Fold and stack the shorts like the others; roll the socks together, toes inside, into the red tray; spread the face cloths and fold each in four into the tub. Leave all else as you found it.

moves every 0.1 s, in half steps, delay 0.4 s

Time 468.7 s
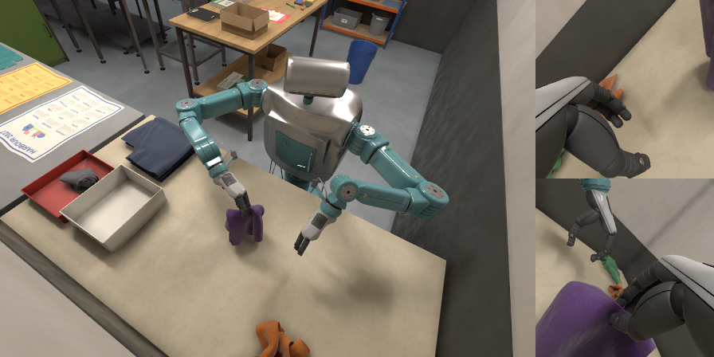C552 R491679359527589464554455429005t516540623i520559625m504560625e433659455 L543686337495600494561508579050t515486624i521421625m504421625e633653359

R474518511494500495500
R475520513494500495500
R477520511496500496500
R478520510494500498500
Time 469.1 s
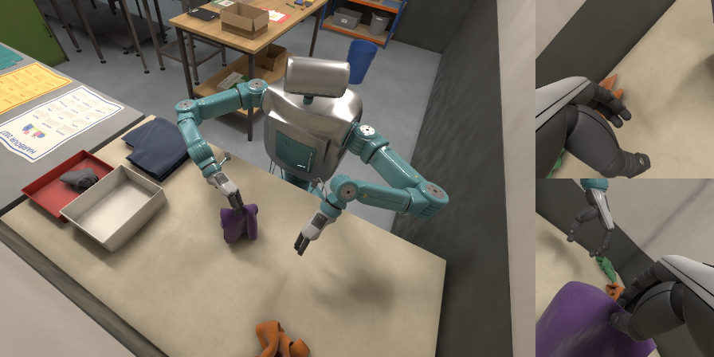C552 R486682361531586460552449431005t516540623i520559625m504560625e431665460 L543686337495600494561508579050t515486624i521421625m504421625e633653359

R478522510e496516520
R479524511497500497500e496516520
R481522510496500496500
R482522508496500496500
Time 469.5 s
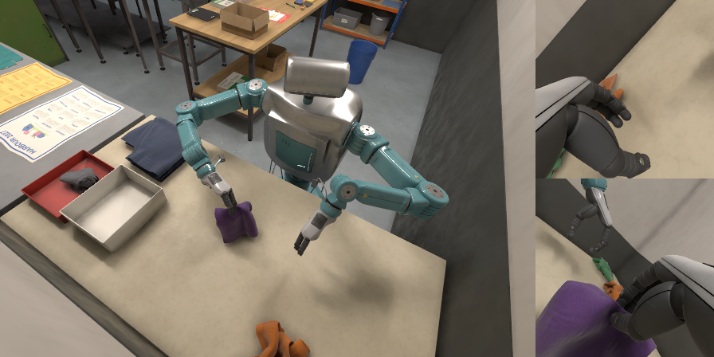C552 R481686364533584456551445434005t516540623i520559625m504560625e429670466 L543686337495600494561508579050t515486624i521421625m504421625e633653359

R482524508497500497500
R482524508497500497500
R482522508496500496500
R485522508
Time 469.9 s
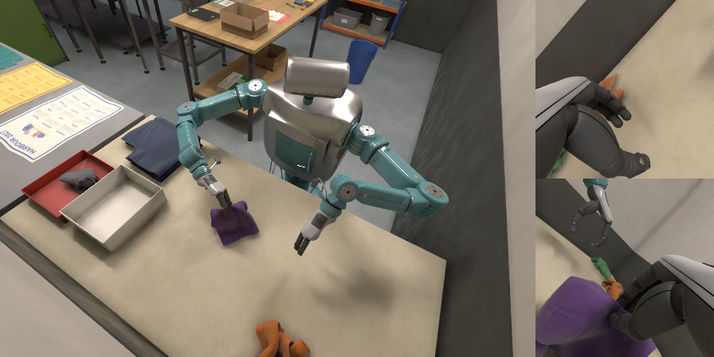C552 R476691366535581454550442435005t516540623i520559625m504560625e428675470 L543686337495600494561508579050t515486624i521421625m504421625e633653359

R485524508497500497500
R486524506497500497500
R486524506497500497500
R486522506497500497500
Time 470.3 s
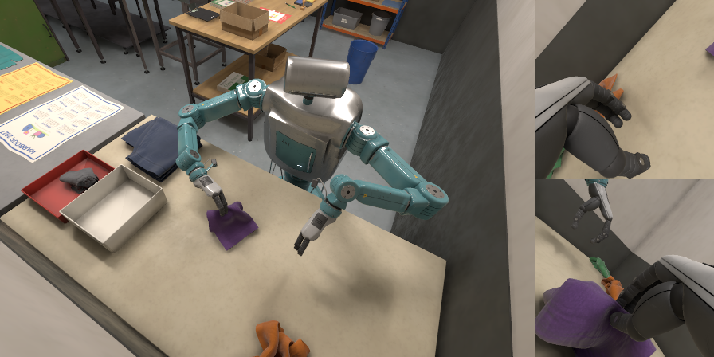C552 R472696368537579452548439437005t516540623i520559625m504560625e429681474 L543686337495600494561508579050t515486624i521421625m504421625e633653359

R485524508497500497500
R486524506
R486524506496500499500
R489524506
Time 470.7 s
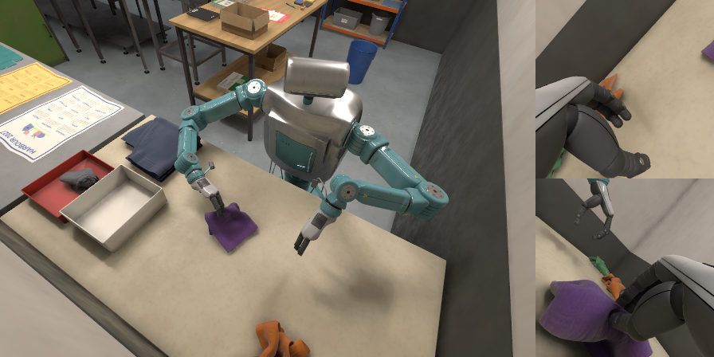C552 R470701369538578450547437438005t516540623i520559625m504560625e430684476 L543686337495600494561508579050t515486624i521421625m504421625e633653359

R488524505497500497500
R488524505e505512507
R489522506497500497500e505510507
R490520505
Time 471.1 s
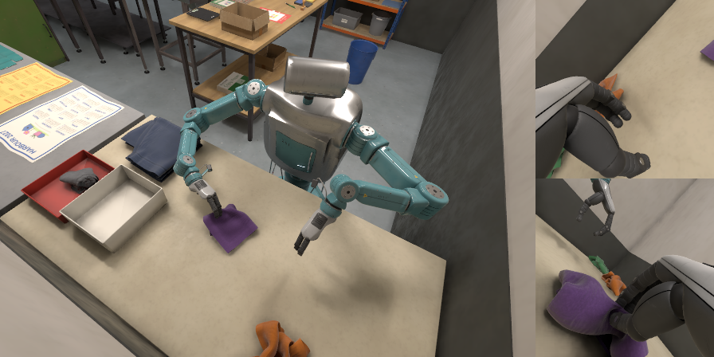C552 R467706370539576448546435440005t516540623i520559625m504560625e431689479 L543686337495600494561508579050t515486624i521421625m504421625e633653359

R495514503
R497510500
hold
hold
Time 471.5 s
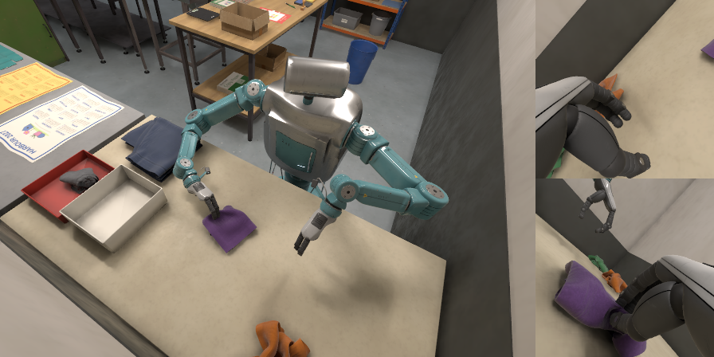C552 R464710372541574447545433441005t516540623i520559625m504560625e433692480 L543686337495600494561508579050t515486624i521421625m504421625e633653359

hold
R501498499503502503500t502516494i500488496m500493497 L497502500500502500500
R504496496507502504500t501507497i501494498m500496498 L493504499499504501500
R507494493510500506500t500492501i501504500m500504500 L486508498496510504500
R506494490513500509500t499492501i501503500m500502500 L479512497493514507500m500501500
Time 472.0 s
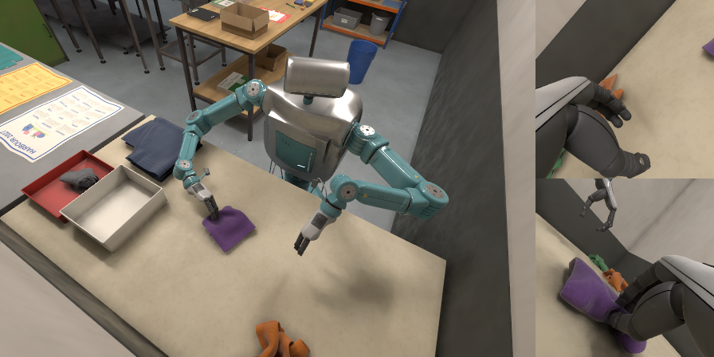C552 R464712372541574447545433441005t516540623i520559625m504560625e433693480 L543686337495600494561508579050t515486624i521421625m504421625e633653359

R506494490518500513500t499486501i500509500m500508500 L473516495492518512500
R505494494521500516500t499491501i500504501m500503500 L470516495491522513500
R503496497524500518500t500491500i500507500m500507500 L470516495491524513500e503508503
R500498500525500520500t500498500i500502500m500502500 L469516496491524513500t500499500
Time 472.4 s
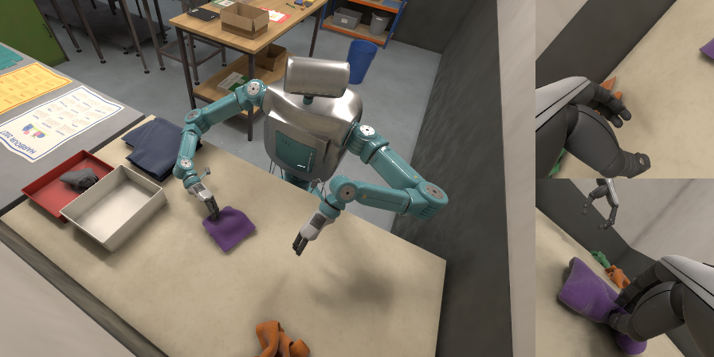C552 R464711371538578450547437438008t516538623i521560625m504561625e432690479 L541687337493600493564510577050t515486624i521421625m504421625e633654359

R497496503527500521500t500494500i500507500m500507500 L467518495491524513500i500501500
R497494503527498521500t500499500i500502500m500502500 L467520495491524513500i500500501
R499488501527500521500t500493500i500507500m500507500 L469518496490524515500t500495500i500503500m500502500
R501482499525500520500t500498500i500502500m500502500e503448463 L470518495490524515500t500499500i500501500m500501500
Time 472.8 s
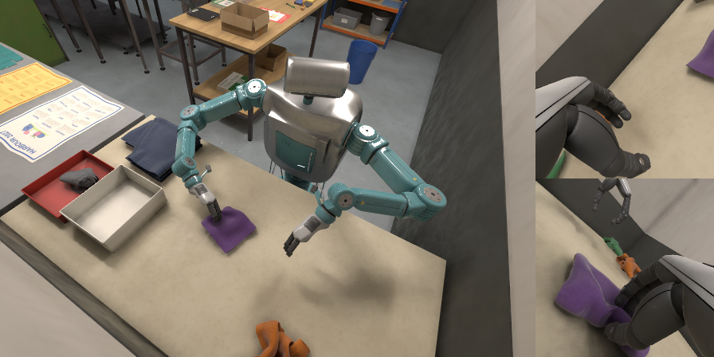C552 R465711370527589464554455429028t515525624i521568625m504568625e429679473 L534691335482598488574521563049t515486624i521421625m504421625e634657359

R504472496524500518500t500493500i500507500m500507500 L470520495490524515500
R505468494522500517500t500498500i500502500m500502500 L470520495490526515500t500501500
R503476497515500510500t501495500i500505500m500505500 L469520496491526516500
R501486499t501498500i500502500m500501500 L469518496492524515500t500499500i500501500
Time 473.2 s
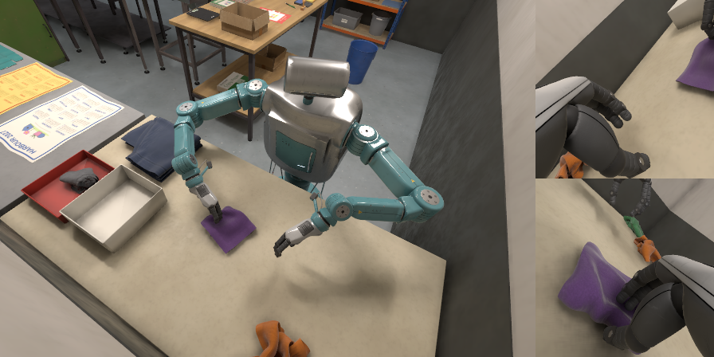C552 R464710371513598483559478422038t515520624i521573625m504573625e429669466 L526695334470594486582533548046t515483624i521422626m504422625e633660359

R500488500501498501500t500496500i500504500m500503500 L467518495494520513500m500501500
R499482499501496501500t500498500i500502500 L467518495497518513500m501500500
R499480501501496501500t500497500i500503500m500503500 L470520495499516513500t500496500i500503500m500502500
R499478501503496503500t500499500i500501500m500501500 L473518495499516510500t500499500i500501500
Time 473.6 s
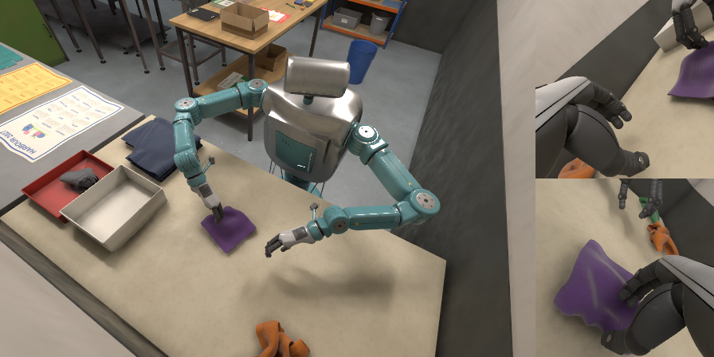C552 R465704371504600495560494421045t515517624i521577625m504577625e430662460 L520698333459590486584543531046t515484624i521422625m504423625e632663359

R499478501503496503500t500497500i500503500m500503500 L473516495498514509500t500497500i500502500
R500478500501496501500i500502500 L471514493498514511500t500501500i500499500
R500480500501496501500t500497500i500503500m500503500 L471520496498516511500t499500500i500501500
R500480500503496503500 L471520496498518511500t500501500
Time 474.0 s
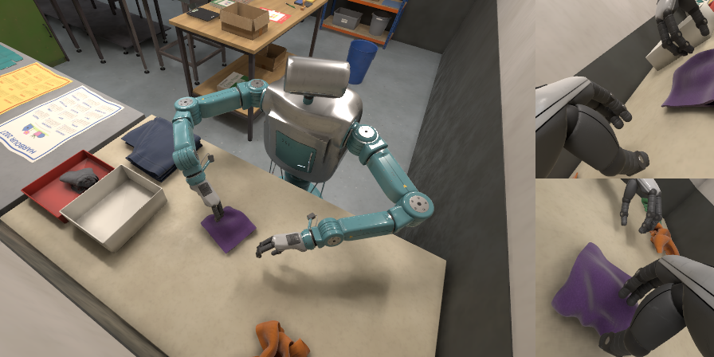C552 R464701371503600497562496422052t515514624i521580625m504580625e431661459 L513702332449585490583552518044t515482624i521424625m504423625e627663357

R499482501 L471518496498518511500t500499500m500501500
R499488501501498501500t500499500 L473518497498516511500
R499494501 L479516497498514511500
R500498500 L486510498498510509500
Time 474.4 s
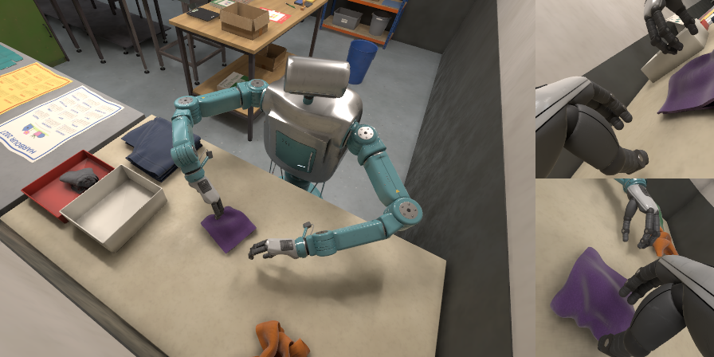C552 R464697371501600498564498423057t515511624i521583625m504583625e431658458 L507706332442581495581558509042t515481624i521425625m504425625e622673356

L493506499499504504500
hold
hold
hold
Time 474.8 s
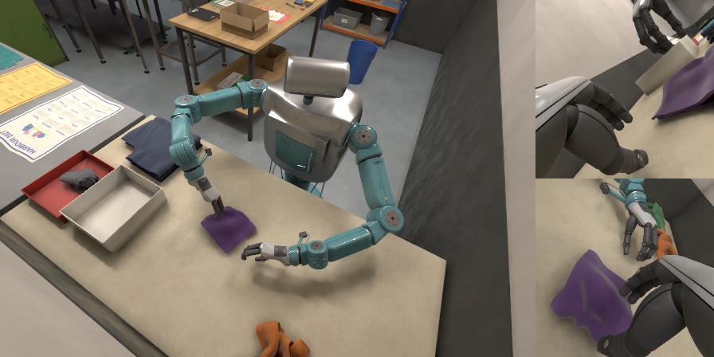C552 R464694372500600500566500425059t515510624i521584625m504584625e432657457 L501709331435576502576565499040t515481624i521426625m504425625e614687359

R504502496 L503498500
R509502492t500501500 L507496501
R518502486501498501500t500505500i500497500m500498500 L514494499500500497500
R524504482t500503500 L521492500500498497500
R530506476501496501500t500504500i500497500 L528490498500498497500
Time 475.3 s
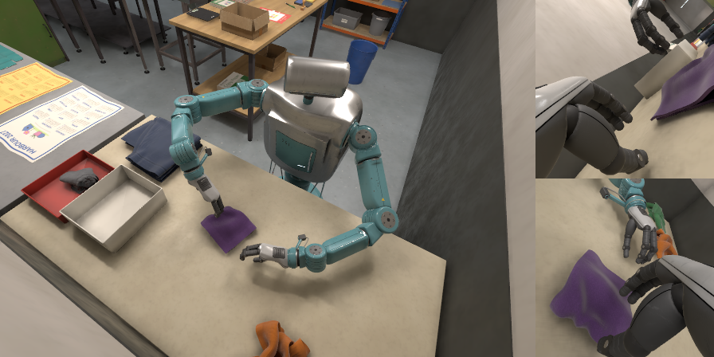C552 R464694372500600500566500425059t515510624i521584625m504584625e432657457 L500710331434575503575566497040t515481624i521426625m504425625e612689360

R535508472501496501500t501511499i500493499m500495499 L530490500501498496500
R537508471501496501500t501500500i500499500m500499500e523494465 L530488500501498496500
R535510472501498501500t500506500i500495500m500497500 L533488499500496494500
R534510474503498503500t499499500i500498500 L533488499
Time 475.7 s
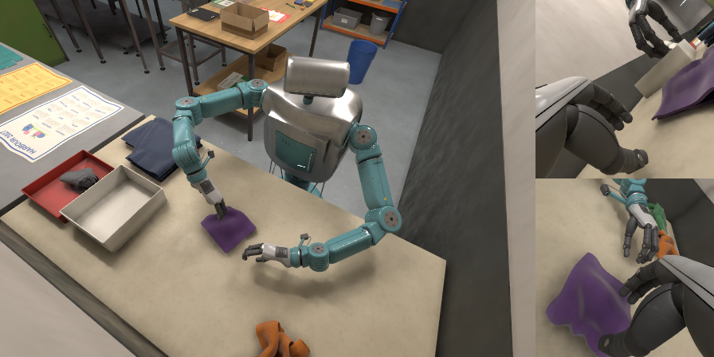C552 R467694369499600500566501425055t515512624i521582625m504583625e434657453 L503708331434576502575566497040t515481624i521426625m504425625e615687359

R531512474503496503500t500502500i500498500m500499500 L531488501500498497500
R528514474t500509499i500494500m500496500 L531490501500496494500
R527516476501498501500t500502500i500498500m500495500 L531490501500496494500
R526516477t500504500i500497500m500498500 L528490501500496494500e527474503
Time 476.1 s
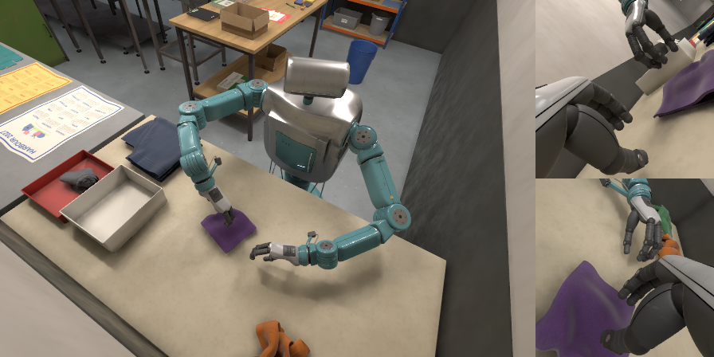C552 R475697362498600502568503427046t516518624i521578625m504580625e440656444 L510706331437578501578563499040t515481624i521426625m504425625e623682360

R524518479500498503500t500508499i500494499m500496499 L526492501501498496500e521476503
R522520482500500503500t500499500i500500501m500499500 L521494500501498496500
R520520483501500501500t500497500i500501500m500498500 L518496500501498496500
R516520485501500501500 L518496500500496497500
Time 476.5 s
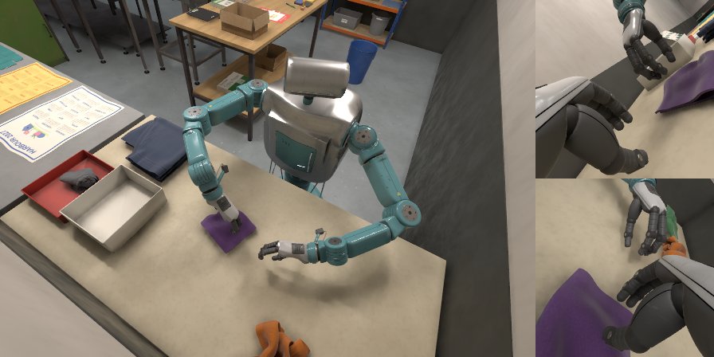C552 R481699358497600504570505428037t515523624i521573625m504576625e445657439 L516704331440580499580560501040t515481624i521426625m504425625e628679360

R515520486501500501500i500501500m500499500 L517496502500498497500
R512518489501500501500 L517498502500498497500
R508520491501500501500 L517498502500498497500
R505520494 L517498502
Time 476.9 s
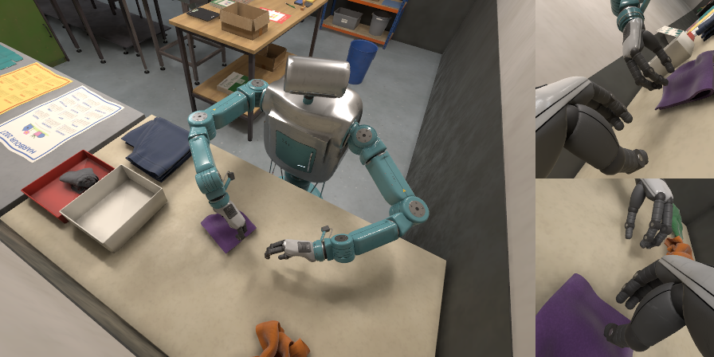C552 R485703354496600505570506429034t515524624i521572625m504574625e450658435 L521703331442582498582558503040t515481624i521426625m504425625e632675361

R503518497501500501500 L519496503500498497500
R500518500 L519496503500498497500
R501518501 L520496502500496497500
R500518500500500503500 L517498502
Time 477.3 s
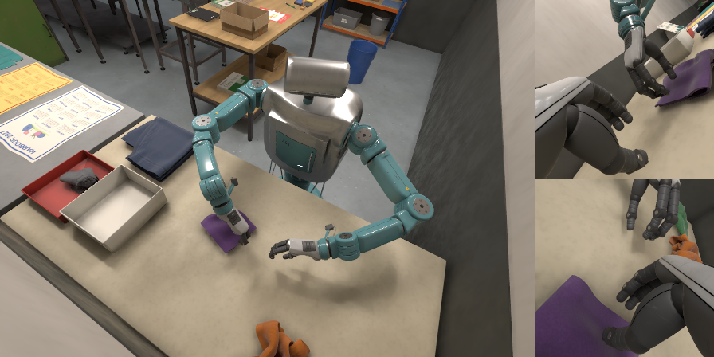C552 R488707351495600506570508429037t515521624i521573625m504573625e453660432 L525702331444583497583556504040t515481624i521426625m504425625e636673363

R500516500 L513498503500498497500
R500510500 L509500502501498496500
R500506500 L504500501
R500504500
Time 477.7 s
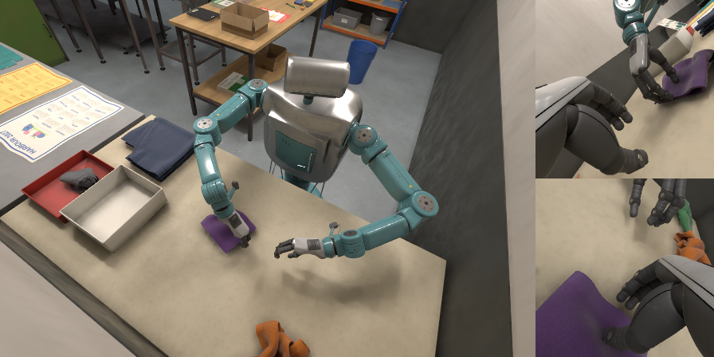C552 R488711351494600507570509429037t515521624i521573625m504573625e454662431 L529701332446584496584555506040t515481624i521426625m504425625e639671364

Rt500500501
hold
hold
R500504500504500504500t500501500
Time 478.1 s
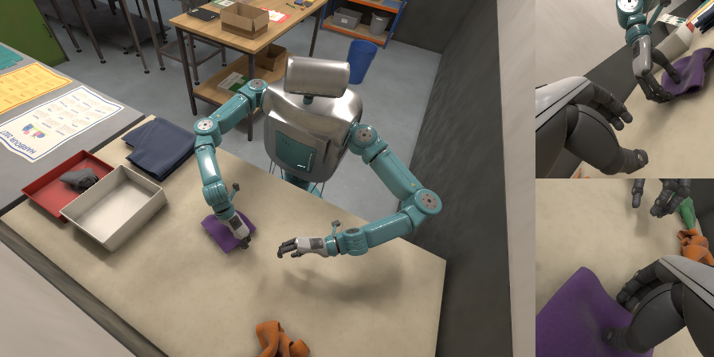C552 R488714351493599507570510429037t515521624i521573625m504573625e454663431 L531701332447585495585553507040t515481624i521426625m504425625e641670365

R499506501509502508500
R499506501509502508500
R500504500507500507500t500502500i500497500m500498500
R500502500504500504500t501505499m500499500
R499502501503500503500t501512497i500492498m500497499
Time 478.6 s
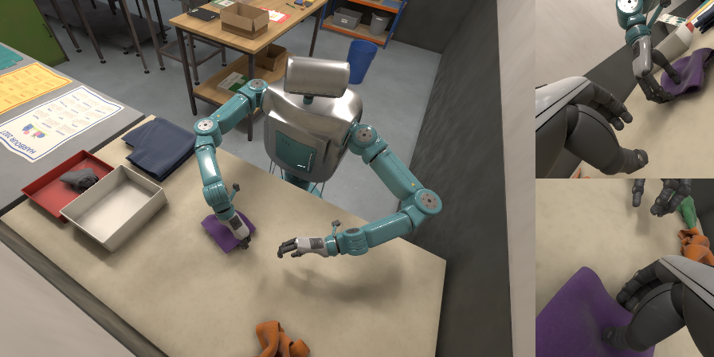C552 R488714351492599508570512429037t515521625i521573625m504573625e455663431 L531701332447585495585553507040t515481624i521426625m504425625e641670365

R497502503503500503500t502520495i499488497m500494498
R499502501503500503500t502518495i499489497
R499502501503500503500m500495499e503490497
R497502503503500505500t501510498i500494499m500496500
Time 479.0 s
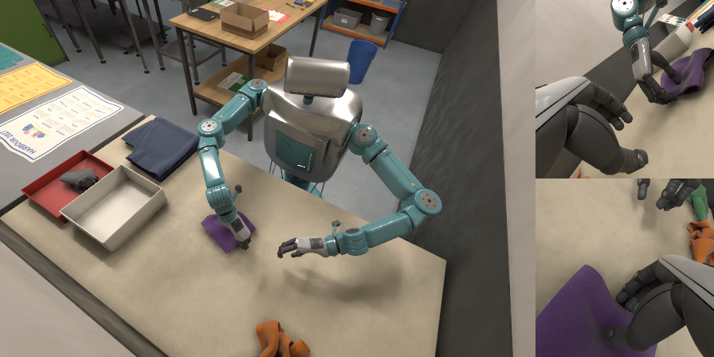C552 R488714351487598514568519430032t515524624i521570625m504572625e458662428 L531701332447585495585553507040t515481624i521426625m504425625e641670365

R496502502503500505500t501508498
R497502503504500504500t501509498i500493499m500496500
R497502503506500505500t501510497i500491498m500496499
R496502502507500507500m500496499
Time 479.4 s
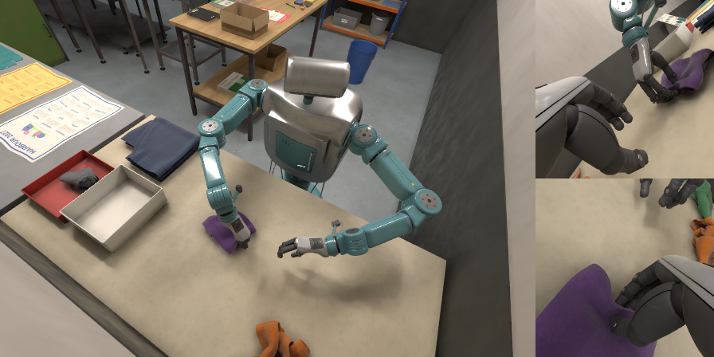C552 R487715352485597516568523430012t516537621i520563623m504566623e459660428 L531701332447585495585553507040t515481624i521426625m504425625e641670365

R496504502507500507500i500491497m500496499
R496504502509500508500t501510496i500491497m500496499
R497504503509500511500
R497504503511500512500i499491497m500496499
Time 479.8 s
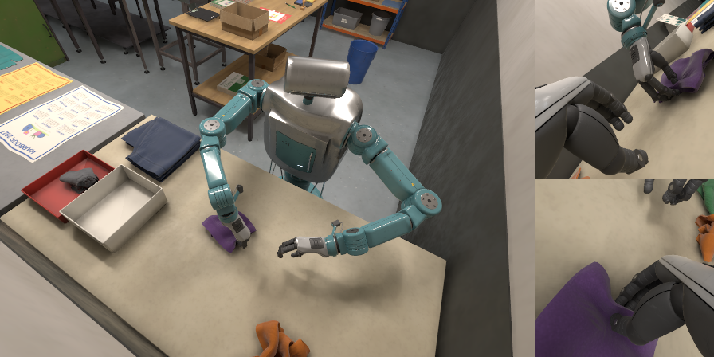C552 R487714353481596520567528431008t516539622i521562624m504563624e461659426 L531701332447585495585553507040t515481624i521426625m504425625e641670365

R499504501512500511500
R499502501510500509500t501511496i499491497
R499502501507500507500
hold
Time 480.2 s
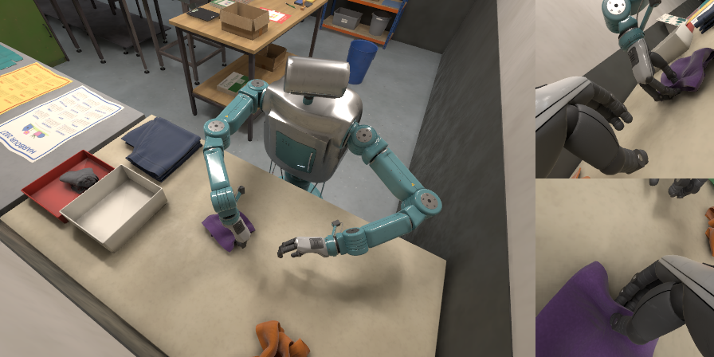C552 R486715353476594525565535433007t516539622i521561624m504562623e465658424 L531701332447585495585553507040t515481624i521426625m504425625e641670365

Ri500491497
hold
hold
hold
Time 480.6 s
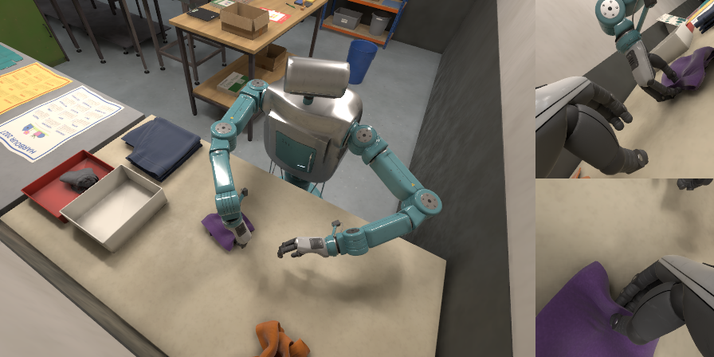C552 R486715354470590532563544436007t515539622i521560624m504561623e471657422 L531701332447585495585553507040t515481624i521426625m504425625e641670365

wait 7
R500498500499500499500
R497494500
R497486500497500497500
R499478501496500496500
R497474503493500496500t501512496
R493470505494500495500
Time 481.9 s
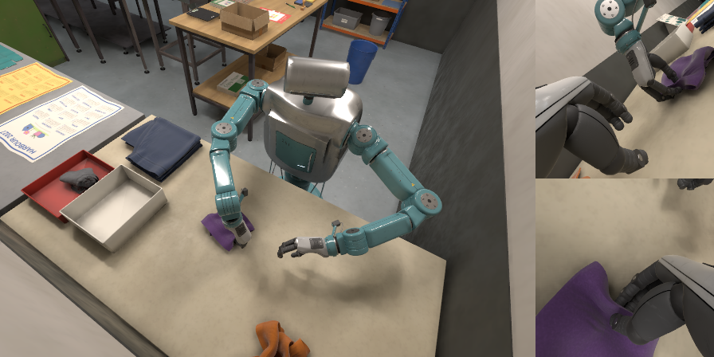C552 R486714354470590531563543436007t516539622i521560624m504561623e471657422 L531701332447585495585553507040t515481624i521426625m504425625e641670365

R493468505494500495500m500497499
R493468505493500493500i499490497m500496499
R492470509493500493500
R491472510495500493500
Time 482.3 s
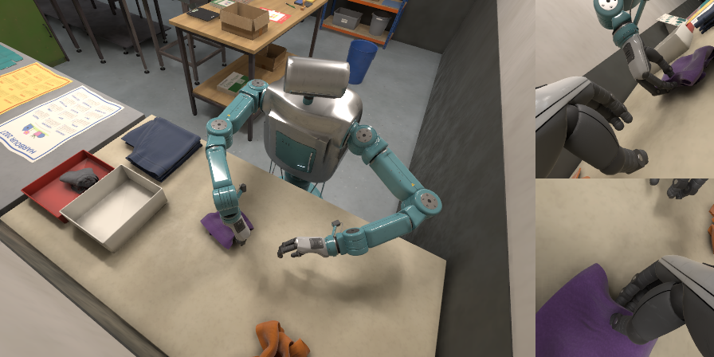C552 R485709354473592528564539434006t516539622i521561624m504561624e465655424 L531701332447585495585553507040t515481624i521426625m504425625e641670365

R488472511495500493500t502512496i500489497e474484517
R488472511494500495500m501496499
R488474513494500495500
R488476513495500493500t501513495i500489496m500495498
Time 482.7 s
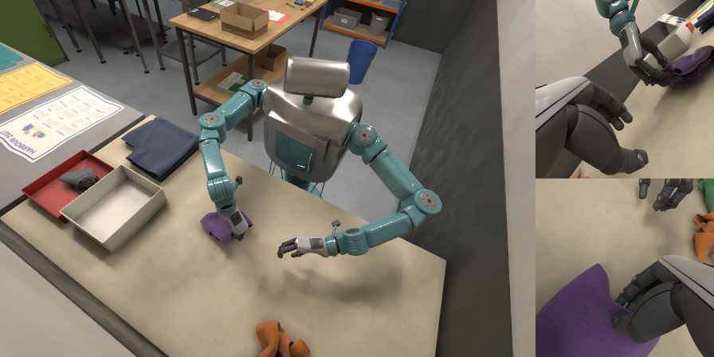C552 R484703356476594523566533432006t515540622i520561624m504561624e461653427 L531701332447585495585553507040t515481624i521426625m504425625e641670365

R485474514495500493500i499488496m500495498
R485476516494500495500
R484478518494500495500
R481480518493500493500
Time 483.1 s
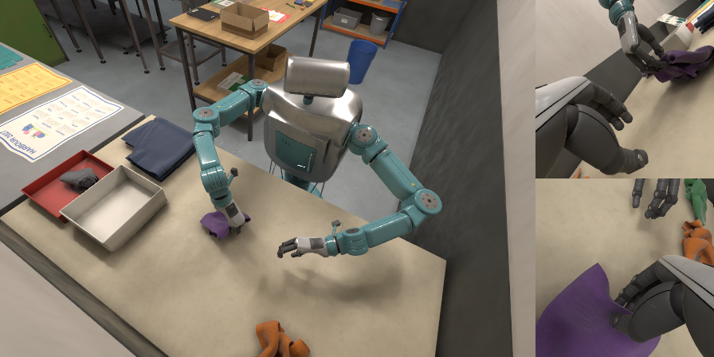C552 R481697358481596519567527431006t516540622i521560625m504561624e453650432 L531701332447585495585553507040t515481624i521426625m504425625e641670365

R480482520494500492500
R480484520494500492500m500495498
R480486520494500495500
R479486521494500495500
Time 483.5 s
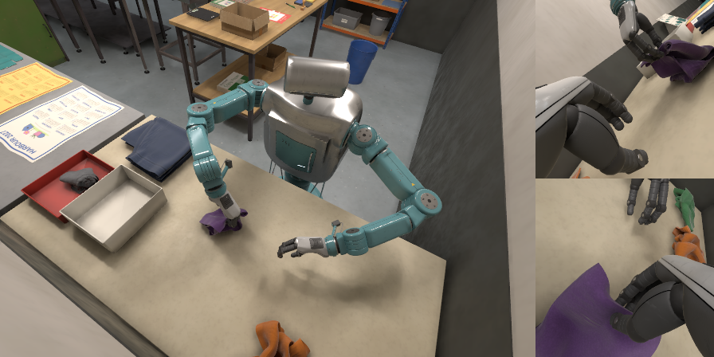C552 R478693361485598515568521430006t515540622i520560625m504560624e449649436 L531701332447585495585553507040t515481624i521426625m504425625e641670365

R479486521495500493500t502513495
R479488521495500493500
R481492521494500495500
R484492518496500496500e482498527
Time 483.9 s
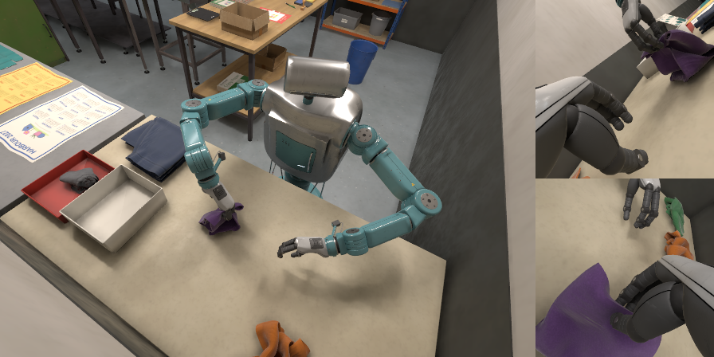C552 R474689365489599510569515429005t515540622i520560625m504560624e442650442 L531701332447585495585553507040t515481624i521426625m504425625e641670365

R489494512497500497500
R493496507
hold
hold
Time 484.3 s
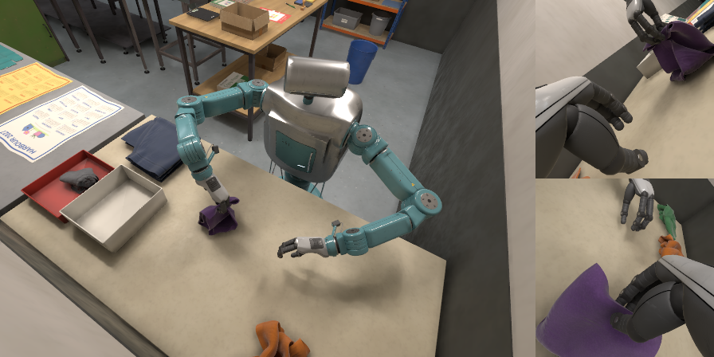C552 R470687370494600506569508428005t516540622i520560625m504560624e437651449 L531701332447585495585553507040t515481624i521426625m504425625e641670365

hold
hold
hold
R500498500499498499500 L500496503
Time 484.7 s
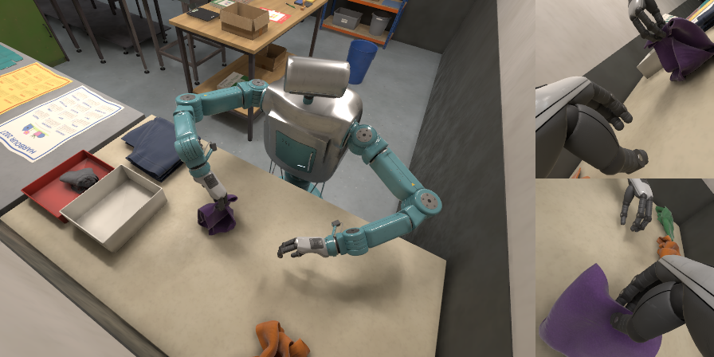C552 R469686371494600505570507428005t516540622i520561625m504560624e435651451 L531701332447585495585553507040t515481624i521426625m504425625e641670365

R500494500498496496500 L500490506500500503500
R500488500497496495500 L501482508499500504500
R501482501497494495500 L501474511500500506500
R503478503494490495500 L500466516500502506500
R504476504493488493500 L498462520499502507500t500501500
R503476505494490492500 L498460520499502507500
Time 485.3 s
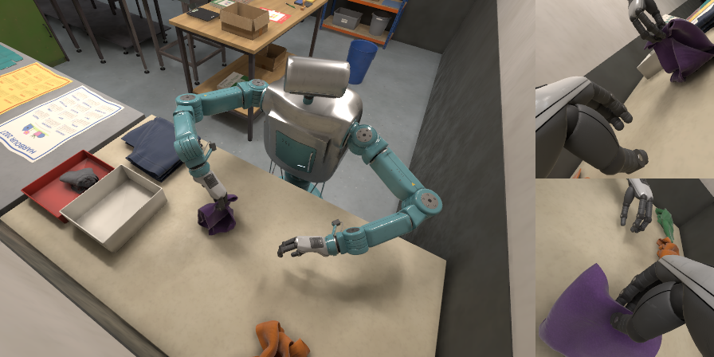C552 R469686371496600504571505430005t516540622i520561625m504560624e435651451 L531700333446584495584554507040t515481624i521426625m504425625e642669365

R504474504495490490500 L498460520501502508500
R506474505495488490500 L496460520501502508500
R506474505494488492500 L496460520499502507500i500499500m500499500
R505474507494490492500 L496460520499502507500
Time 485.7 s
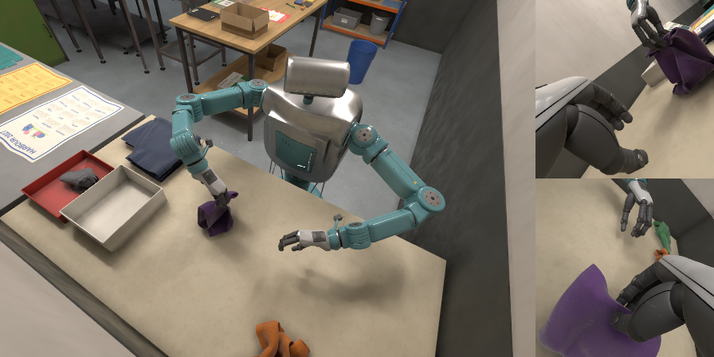C552 R470682371500600500575500434005t516541622i520561625m504560624e435651452 L531694336443582495582557506040t515481624i521426625m504425625e643668366

R505474507494490492500 L496462520499502507500
R505476507494488492500 L496462520501502508500
R505476507492488491500 L493462520501504508500
R506476505494488489500 L493462520499504507500
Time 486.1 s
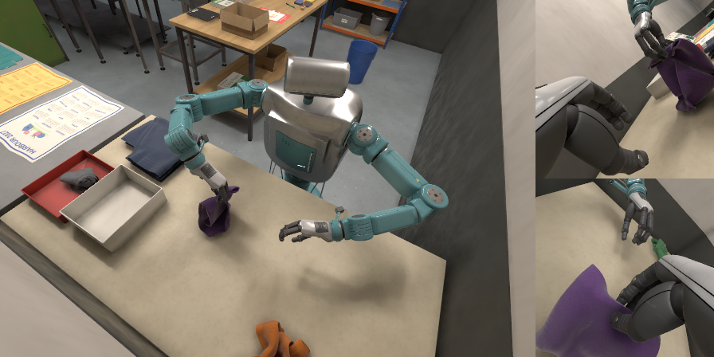C552 R471676372506600496580493440005t516541622i520561626m504560624e435651452 L530685340439579496579561505041t515481624i521426625m504425625e645666367

R505474507495486490500e501494499 L493462520499502507500e501486499
R506474508495484490500 L493460520501502508500e503486500
R506474508497484489500 L493462520502504507500t500501500
R506476508497482489500 L490462520502504507500
